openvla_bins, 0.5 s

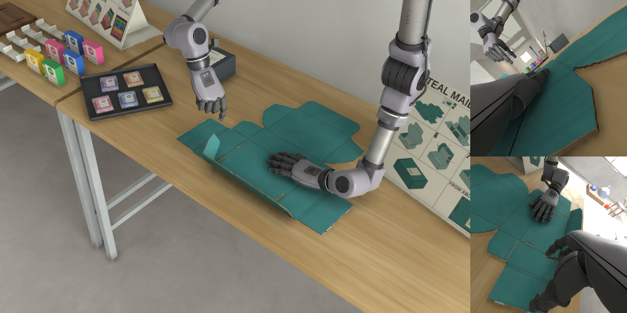R -73 -141 1608, -16 58 80, 60 70 -39, 55, tips 16 -2 125, 25 92 126, 5 44 74, -11 40 66, -27 38 60. L 179 80 1623, -31 49 82, 66 73 -19, 29, tips 56 -104 75, 30 -143 97, 5 -153 102, -20 -145 98, -44 -122 86. Base. Camera 1915, 0 -74 -67

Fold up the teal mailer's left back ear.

116 130 150 98 135 99 87 128 137 118 127 117 116 128 128 128 128 128 128 128 128 128 128 128 128 128 128 128 39 128 128 128 128 128 128 128 128 128 128 128 127 128 128 128 128 128 128
